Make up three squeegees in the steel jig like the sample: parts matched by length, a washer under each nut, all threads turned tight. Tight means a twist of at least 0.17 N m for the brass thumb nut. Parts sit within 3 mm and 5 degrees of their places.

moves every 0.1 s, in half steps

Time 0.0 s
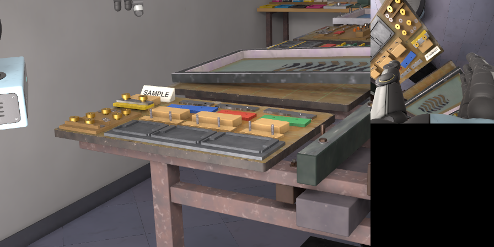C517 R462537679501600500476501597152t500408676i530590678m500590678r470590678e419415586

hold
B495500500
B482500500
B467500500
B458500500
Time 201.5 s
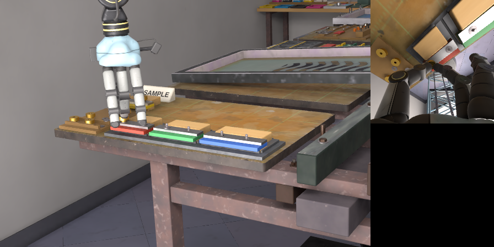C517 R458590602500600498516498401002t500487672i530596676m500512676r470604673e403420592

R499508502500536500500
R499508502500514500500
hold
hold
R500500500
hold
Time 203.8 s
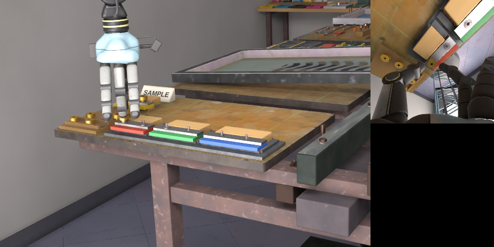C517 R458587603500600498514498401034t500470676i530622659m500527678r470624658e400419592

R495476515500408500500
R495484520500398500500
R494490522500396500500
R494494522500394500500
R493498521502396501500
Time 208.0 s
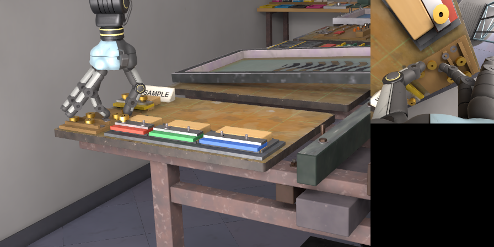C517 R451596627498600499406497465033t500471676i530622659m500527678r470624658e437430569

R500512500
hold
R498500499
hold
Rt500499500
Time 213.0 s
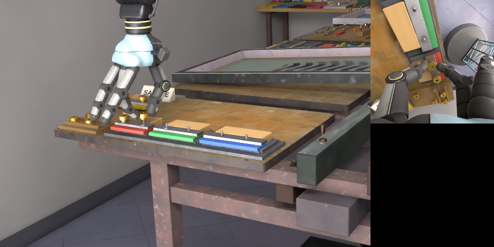C517 R470589594498600498420497439019t500477676i530616665m500520678r470608669e435426537

R500508500
R500512500
R498512499
R498508499
hold
hold
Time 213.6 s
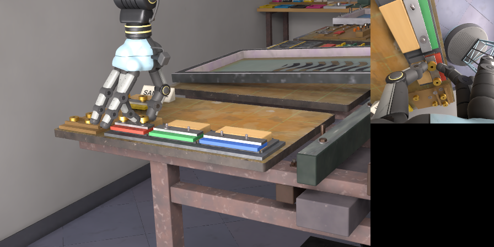C517 R470591594498600498420497439019t500477676i530616665m500519678r470608670e437427538

R500500500
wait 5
R500500500500516500500
R500498500500534500500
R500500500500554500500
R500500500500572500500
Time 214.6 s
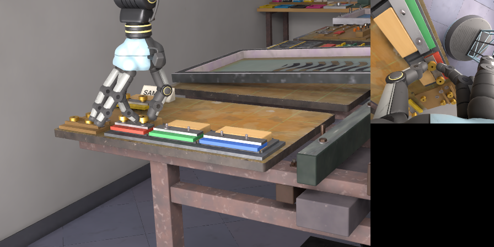C517 R470591594498600499409497459019t500477676i530616665m500520678r470608670e436426541

R500500500500590500500
R500500500500602500500
R500500500500606500500
R500500500499608502500
R500500500499608502500
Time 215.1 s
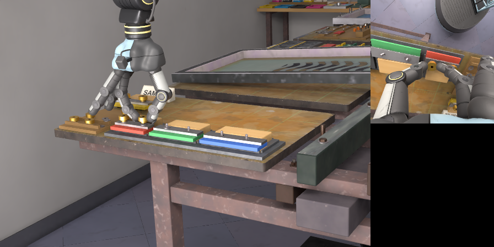C517 R470591594498600501413497549019t500477676i530616665m500520678r470608670e430423550

R500500500500608500500
R499500502500608500500
R499500502500608500500
R500500500500606500500
R500500500500604500500
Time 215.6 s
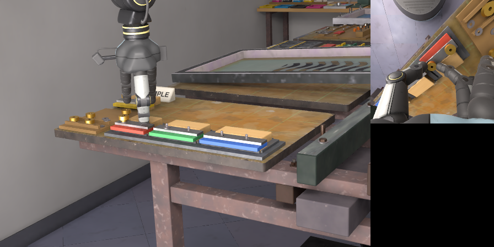C517 R470591594500600503495497600019t500477676i530616665m500519678r470608670e424420561

R502500501499602502500
R502500501499602502500
R500500500500602500500
R499500502498604499500
R500500500500604500500
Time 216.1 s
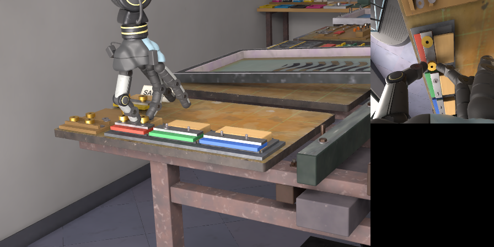C517 R470591594502600502579497561019t500477676i530616665m500519678r470608670e419420572

R500500500500602500500
R500500500500602500500
R500500500500602500500
R500500500500604500500
R500500500500604500500
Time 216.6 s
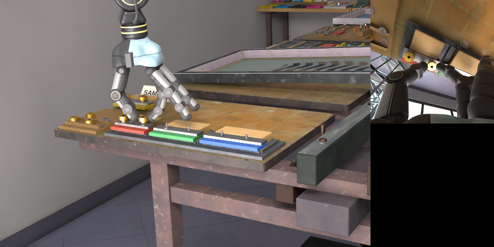C517 R470591594503600500595497469019t500477676i530616665m500519678r470608670e414420582

R500500500500602500500e477510555
R500500500498602499500
R500500500497606501500
R501500498500608500500
R501500498500608500500
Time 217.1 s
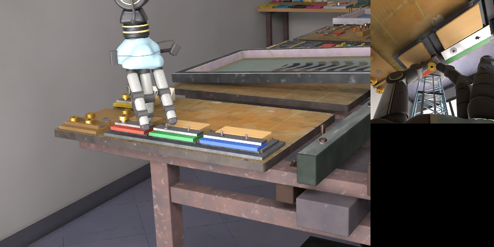C517 R470591594501600498527498404019t500477676i530616665m500519678r470608670e408424597

R500500500500608500500
R500500500500608500500
R500500500500606500500
R498500499500604500500
R500500500498602499500
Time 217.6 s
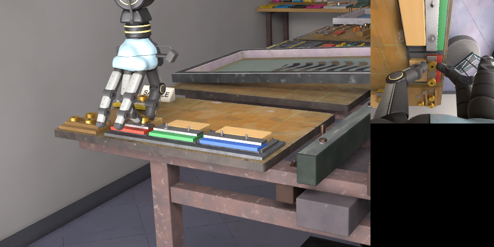C517 R470591594498600499433498425019t500477676i530616665m500520678r470608670e403429610

R500500500498586499500
R500500500500564500500
R500500500502536501500
hold
R499498497500502500500
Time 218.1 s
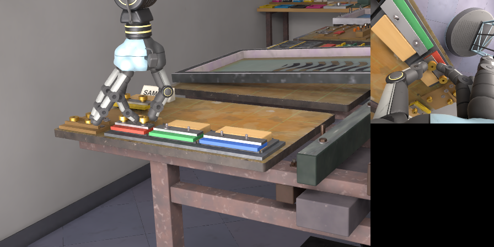C517 R470591594498600499406497467019t500477676i530616665m500520678r470608670e401433617

hold
R500500500
Rm500496499
R500498500500496500500t500501500m500499500
R500498500500488500500t500499500m500501500
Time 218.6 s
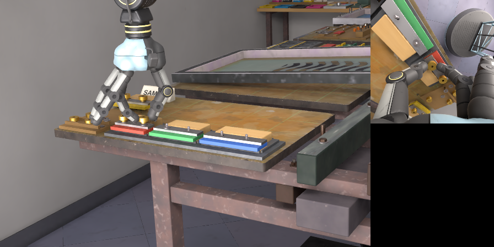C517 R470591594498600499406498465020t500477676i530616665m500520678r470608670e401433616

R500498500500474500500
R500498500500458500500t500499500
R500498500500434500500t500499500m500501500
R500500500500412500500t500497500m500502500
R501500498500398500500
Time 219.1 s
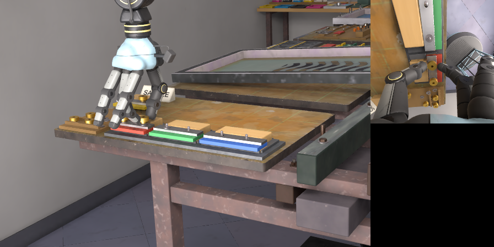C517 R470590594498600498441497419025t500474676i530616665m500523678r470608670e403429609

R500500500500394500500
R500500500500394500500i500504497m500501500r500507495
R500498500500394500500t500500499i500506495r500511492
R500498500500394500500t500501500i500506495r500513491
R498500499500394500500i500505495r500510492
